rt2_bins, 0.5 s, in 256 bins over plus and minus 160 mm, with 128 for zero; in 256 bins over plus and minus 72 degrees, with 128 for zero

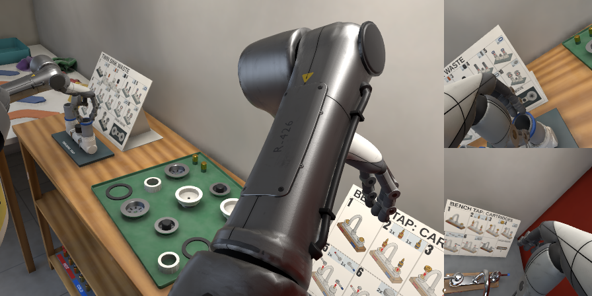R 668 -140 489, 0 0 -100, 100 0 0, 104, tips 9 -10 133, 25 112 135, 7 113 135, -11 113 131. L 154 801 165, 0 0 -100, -78 -63 0, 28, tips 15 -28 134, 26 -70 136, 7 -75 135, -11 -46 62. Base. Camera 432 -558 843, 14 85 -51, 99 -14 5

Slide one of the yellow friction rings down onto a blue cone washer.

0 128 128 128 128 128 128 0 128 128 128 128 128 128 128 128 128 128 128 128 128 128 128 128 128 128 138 127 138 128 128 118 128 128 123 128 128 129 133 128 128 128
